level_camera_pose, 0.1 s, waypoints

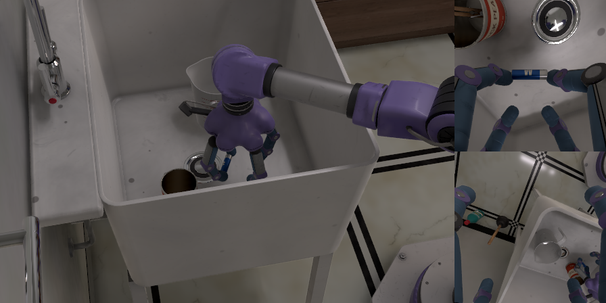R 102 840 1245, 0 100 0, -19 0 -98, 195, tips 0 -110 179, 109 0 179, 0 109 179, -109 0 179. L 37 1126 848, 6 100 -3, -48 6 87, 65, tips 0 45 178, 45 -2 178, 0 -40 177, -40 0 177. Camera 1233, 0 79 62, 100 -1 0
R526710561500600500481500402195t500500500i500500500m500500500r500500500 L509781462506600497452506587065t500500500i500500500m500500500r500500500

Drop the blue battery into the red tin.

L503773457508600497453506588050t500497499i494505498m500499500r501500500
